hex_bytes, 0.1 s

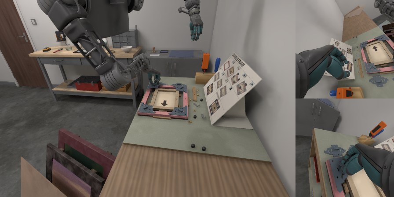R 23 487 1012, 1 100 1, 84 -1 55, 7, tips 15 36 124, 24 58 125, 6 58 125, -10 42 57. L 288 195 1055, 1 100 0, -14 0 99, 25, tips 15 -27 124, 23 -66 126, 6 -67 126, -10 -40 66. Base. Camera 1392, -2 52 86, 100 5 0

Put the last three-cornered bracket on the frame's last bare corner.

7FF7FF81C800800800FFF800800800800800800800800800800800800800800800800800800BCC800800800800800800800800800800800800800800800
